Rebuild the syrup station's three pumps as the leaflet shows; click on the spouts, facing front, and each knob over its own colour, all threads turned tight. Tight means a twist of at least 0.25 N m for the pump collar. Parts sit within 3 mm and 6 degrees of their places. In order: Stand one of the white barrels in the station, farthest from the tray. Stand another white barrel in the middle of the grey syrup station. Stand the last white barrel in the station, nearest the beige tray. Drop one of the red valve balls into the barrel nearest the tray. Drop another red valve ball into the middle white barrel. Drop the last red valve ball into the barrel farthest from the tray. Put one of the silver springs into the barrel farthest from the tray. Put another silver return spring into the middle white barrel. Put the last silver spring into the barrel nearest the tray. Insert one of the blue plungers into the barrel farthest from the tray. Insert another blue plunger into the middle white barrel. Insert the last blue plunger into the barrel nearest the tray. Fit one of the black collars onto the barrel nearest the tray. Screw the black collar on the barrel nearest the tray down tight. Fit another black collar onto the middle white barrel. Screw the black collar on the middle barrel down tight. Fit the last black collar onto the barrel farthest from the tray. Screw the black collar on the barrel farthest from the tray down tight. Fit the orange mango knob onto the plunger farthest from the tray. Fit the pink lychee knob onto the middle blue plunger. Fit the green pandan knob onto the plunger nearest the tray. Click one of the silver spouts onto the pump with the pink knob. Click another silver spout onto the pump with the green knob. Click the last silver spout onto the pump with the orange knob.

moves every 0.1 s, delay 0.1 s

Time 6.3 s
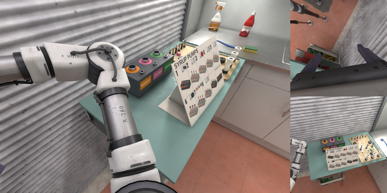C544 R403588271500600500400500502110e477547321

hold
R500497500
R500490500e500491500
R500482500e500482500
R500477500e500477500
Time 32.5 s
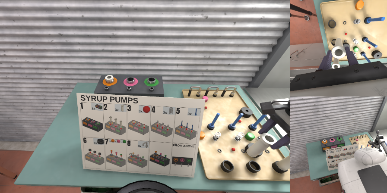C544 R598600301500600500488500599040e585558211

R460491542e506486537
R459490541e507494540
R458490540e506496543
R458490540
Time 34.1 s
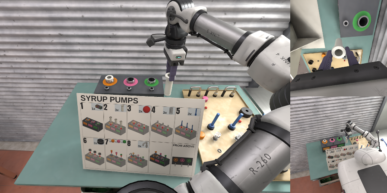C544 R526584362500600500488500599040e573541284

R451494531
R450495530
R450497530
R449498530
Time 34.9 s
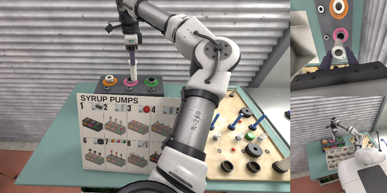C544 R486581385501600500488500599040e541541314

R493500504
R500500500500500501500
hold
hold
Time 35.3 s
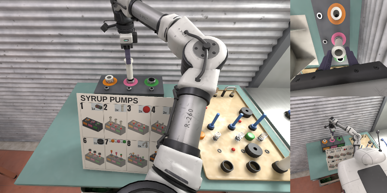C544 R483581387500600500488500599040e536541316

hold
R500501500
R500503500
R500506500
R500509500
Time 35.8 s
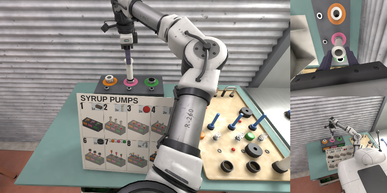C544 R483582387500600500488500599040e536542316

hold
hold
R500500500
hold
R500502500
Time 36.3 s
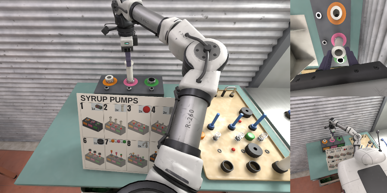C544 R483584387500600500488500599040e537543317

R500511500
R500522500
R501531500
R501534501
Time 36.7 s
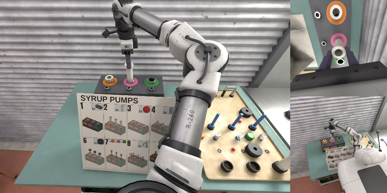C544 R483589387500600500488500599040e538544317

R500533501
R499531500
R500525500
R501518500500500500516
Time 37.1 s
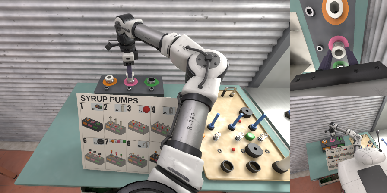C544 R483602387500600500488500599040e541550318

R500509500
hold
hold
hold
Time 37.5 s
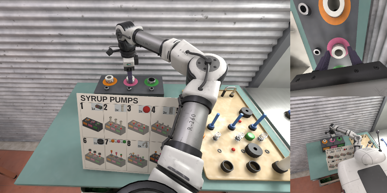C544 R483607387500600500488500599056e542553318

hold
R505487497
R511476493
R525476484
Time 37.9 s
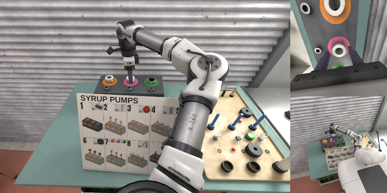C544 R484604386500600500488500599056e542552318

R537485475
R546493470
R548496469e541491463
R549498468
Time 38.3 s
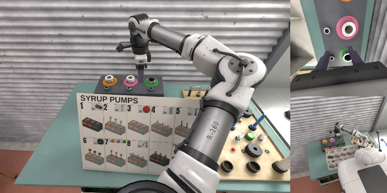C544 R499598377500600500488500599056e554547308

R549498467
R550498468
R550498468
R549498468
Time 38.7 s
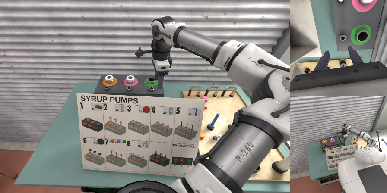C544 R520597364499600500488500599056e570546292

R549498468500500499500
R549498468
R549498468
R549499468499500500500
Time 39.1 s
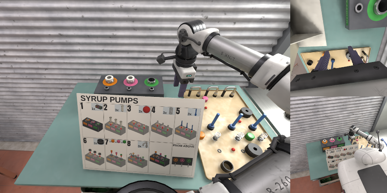C544 R540596350500600501488499599056e581547273

R549500468
R549503468
R549505468
R549507468
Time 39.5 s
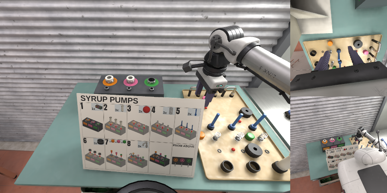C544 R560597337500600501488499599056e588550254

R549509469e504509460
R548510469
R548511469
R548511468
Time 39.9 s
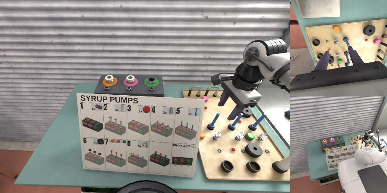C544 R580601325500600501488499599056e590554237

R548511468
R548511469
R548511469
R548511469
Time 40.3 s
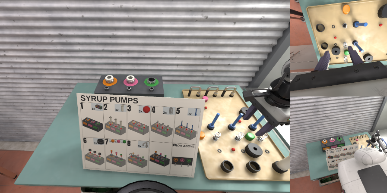C544 R600605312500600501488499599056e590560224

R548511469
R548511469
R547511469
R541510473
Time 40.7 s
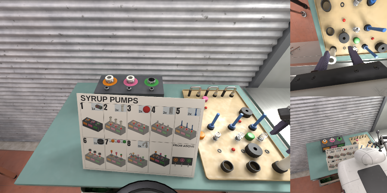C544 R620610299500600500488500599056e588564216

R532508479
R519504488
hold
hold
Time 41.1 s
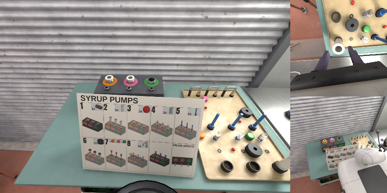C544 R631612291500600500488500599056e588566213

hold
hold
R500507500
R501513500
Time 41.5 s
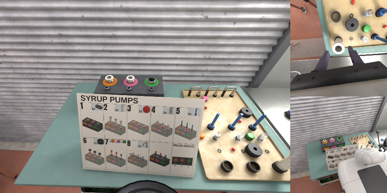C544 R631612292500600500488500599056e588566213

R501516499
R500513500
R499508500
R500503500
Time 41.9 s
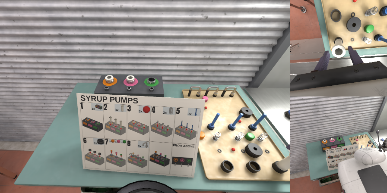C544 R631618291500600500488500599056e588569212

hold
R500500500500500500460
R500500500500500500460
R500501500500500500460
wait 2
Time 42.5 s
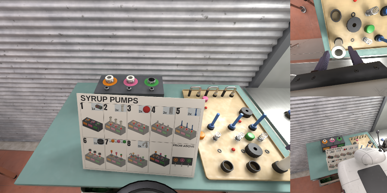C544 R631619291500600500488500599052e588569212

R500500500500500500460
R500500500500500500490
R500500500500500500490
R500500500500500500490
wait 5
R500483500
R498466501
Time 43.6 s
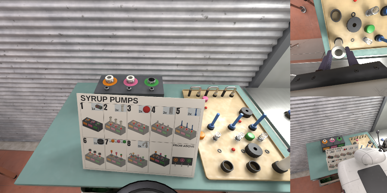C544 R631619291500600500488500599040e588570212

R491457507
R482461514
R470471524
R461482531
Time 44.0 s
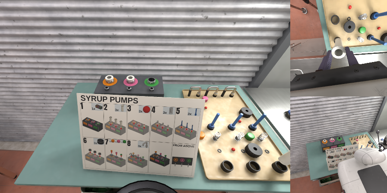C544 R628604294500600500488500599040e588562214

R456488535
R456489535
R456489535
R456489535
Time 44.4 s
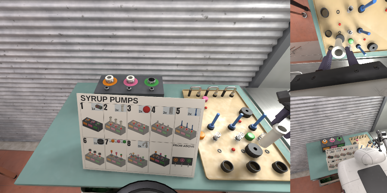C544 R611598307500600500488500599040e588557221

R455489536
R455489536
R456489535
R456490535
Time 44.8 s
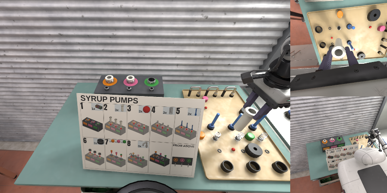C544 R592593322500600500488500599040e589553233

R455491535
R455492536
R456493536
R456494536e489488541
